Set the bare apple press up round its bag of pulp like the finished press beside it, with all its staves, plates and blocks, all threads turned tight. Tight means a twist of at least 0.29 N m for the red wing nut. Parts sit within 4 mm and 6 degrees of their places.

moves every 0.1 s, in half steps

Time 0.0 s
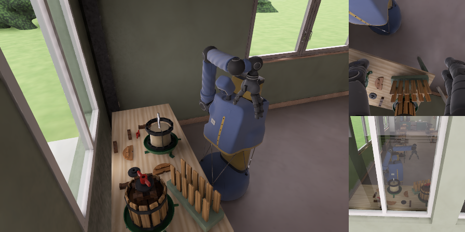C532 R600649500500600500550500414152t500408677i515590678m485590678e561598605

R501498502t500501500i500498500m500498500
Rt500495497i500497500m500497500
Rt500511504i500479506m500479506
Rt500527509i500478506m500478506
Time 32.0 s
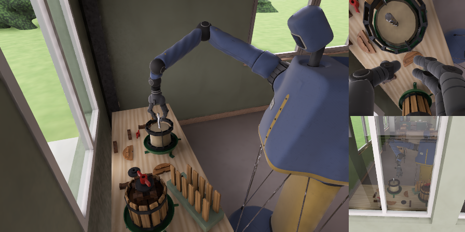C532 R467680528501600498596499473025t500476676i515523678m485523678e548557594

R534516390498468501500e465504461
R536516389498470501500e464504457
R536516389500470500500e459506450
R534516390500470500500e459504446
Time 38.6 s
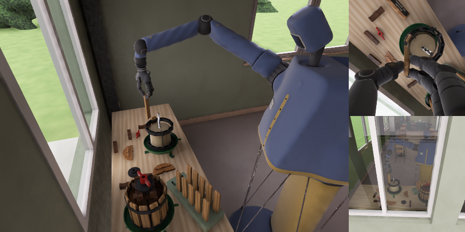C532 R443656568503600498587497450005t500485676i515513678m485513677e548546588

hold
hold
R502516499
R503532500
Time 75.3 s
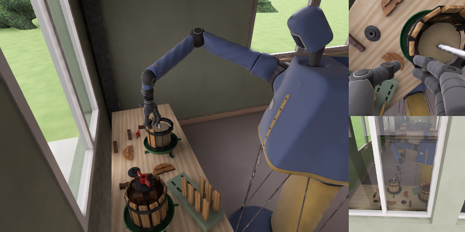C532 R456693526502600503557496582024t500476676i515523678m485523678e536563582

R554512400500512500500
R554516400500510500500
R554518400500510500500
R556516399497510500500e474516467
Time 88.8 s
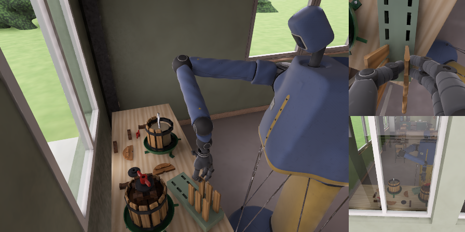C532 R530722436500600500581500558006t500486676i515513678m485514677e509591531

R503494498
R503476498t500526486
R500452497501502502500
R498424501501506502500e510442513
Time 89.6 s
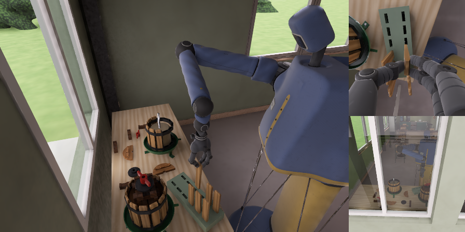C532 R525699445499600500591501541006t500486675i515513678m485514677e514575542

R455450583500540497500e544446593
R453452584500538500500e551426582
R453448584500538500500e553438583
R456448584502540499500e551464589
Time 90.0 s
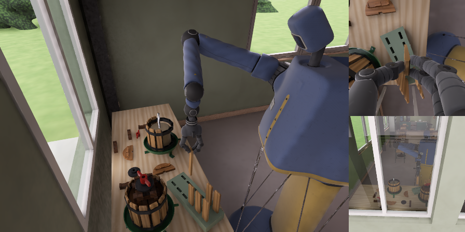C532 R515689463500600499599500514006t500486675i515513678m485515677e524563560

R453450587502540499500e551480589
R452452585500538500500e552484584
R452452585500538500500e551484577
R455450585502540499500e552484571
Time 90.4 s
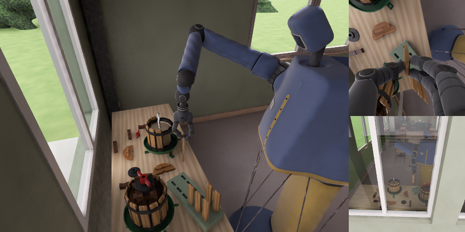C532 R505679481501600498599499486006t500486675i515513678m485514677e535558578

R455450583502540499500e554464554
R455450583502540499500e557450545
R455448583502538499500e553458543
R455450585502538499500e548480546
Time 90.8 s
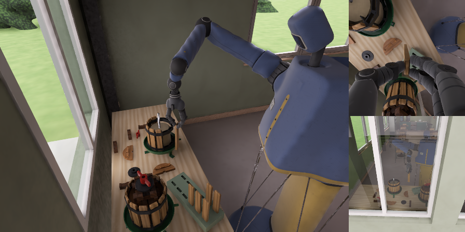C532 R495669499501600498591498458006t500486675i515513678m485514677e546550588

R453452587502540499500e543492545
R452452585502538499500e538490536
R453450584502538499500e540462520
R455448583502540499500e540458512
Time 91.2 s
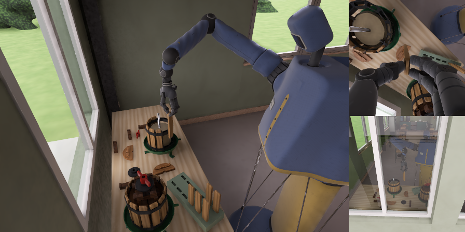C532 R485660518502600497576496435006t500486675i515513678m485514677e555546596

R455448580503540500500e532476516
R459462577503538500500e522498519
R462476569502536499500e512506516
R475500547502528499500e501514512
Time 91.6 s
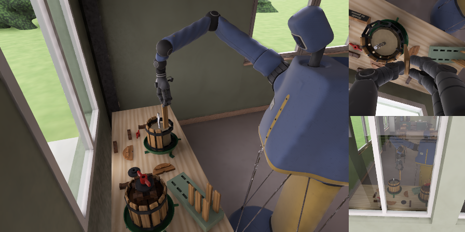C532 R476653534502600496555496417006t500486675i515513678m485514677e560543599

R487516520503520500500e496516508
R497516502
hold
hold
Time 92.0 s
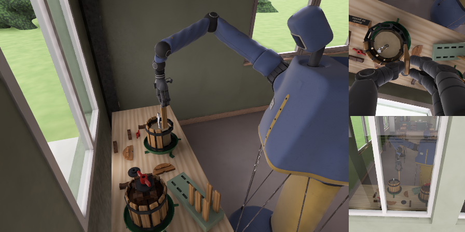C532 R475656535502600497550497413006t500486675i515513678m485514677e560544599

hold
R502512496
R501530494
R501542494
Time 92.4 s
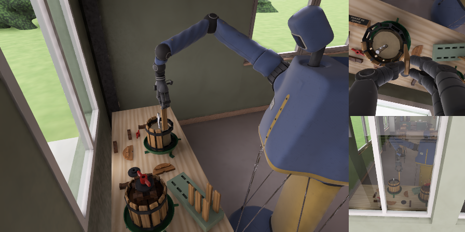C532 R475660535502600497550497413006t500486675i515513678m485514677e559546600

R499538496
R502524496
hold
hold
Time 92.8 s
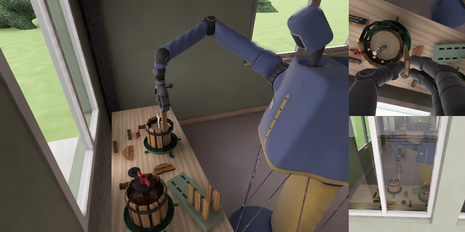C532 R475665535502600497550497413006t500486675i515513678m485514677e557549600

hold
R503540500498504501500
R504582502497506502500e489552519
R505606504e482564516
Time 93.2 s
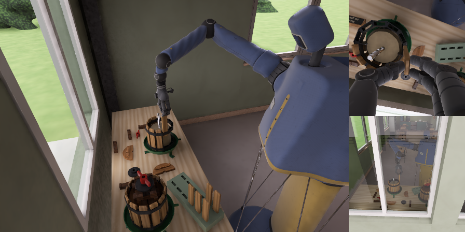C532 R475676535501600496548496412006t500486675i515513678m485514677e556554602

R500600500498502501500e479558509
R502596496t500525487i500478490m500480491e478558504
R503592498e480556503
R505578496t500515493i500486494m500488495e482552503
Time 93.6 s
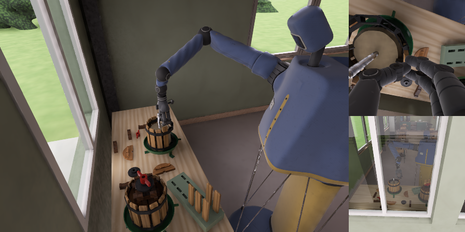C532 R475697535501600496547496412000t500497671i515505674m485506674e551565602

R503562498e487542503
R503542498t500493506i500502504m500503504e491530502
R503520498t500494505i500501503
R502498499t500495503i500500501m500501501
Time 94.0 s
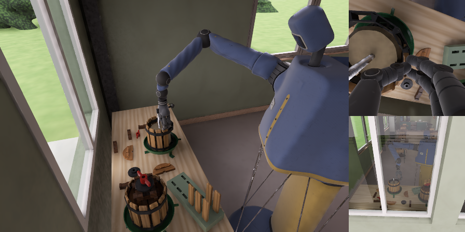C532 R475702535501600496547496412000t500498672i515508678m485509678e550570602

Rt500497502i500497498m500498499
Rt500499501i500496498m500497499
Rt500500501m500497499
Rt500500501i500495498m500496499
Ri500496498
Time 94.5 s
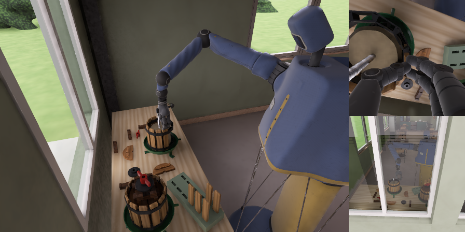C532 R475702536501600496547496412000t500497673i515507677m485508677e550570602

R502498496t500494502i500501499m500501499
Rt500485504i500510501m500510501
R502498496t500479504i500515501m500514501
R503496498m500513501
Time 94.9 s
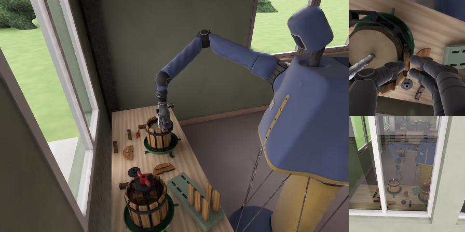C532 R474702535501600496547496412014t500481676i515518678m485518678e550570602

R503490498
R503484498
R502468496
R504456492500496500500i500501500
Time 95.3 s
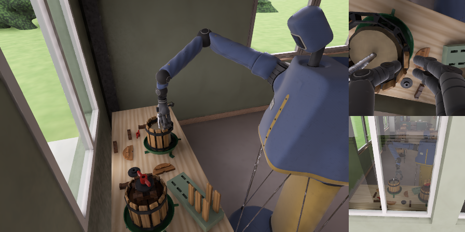C532 R475698535501600496548496412024t500476677i515522678m485523678e551568603

R510454474500484500500
R516464452501470502500e491470479
R524482429501464502500
R531500413501462502500
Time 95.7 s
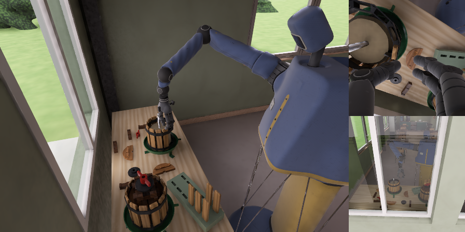C532 R478693525501600496565497424025t500476677i515523678m485523678e549563599

R534510406500462500500
R532514404500462500500e459500453
R534514406501462502500e458498449
R534512403501462502500e459500450
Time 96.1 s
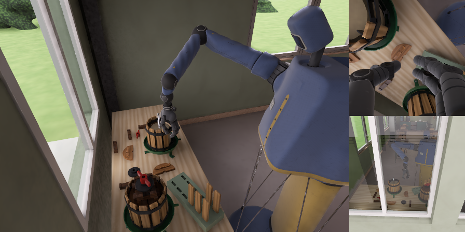C532 R485696505501600498583498445025t500476677i515523678m485523678e541561589

R536512402498462501500e459504446
R535514405500462500500e459504443
R534514406501462502500e458504439
R534514403500462500500e458504432
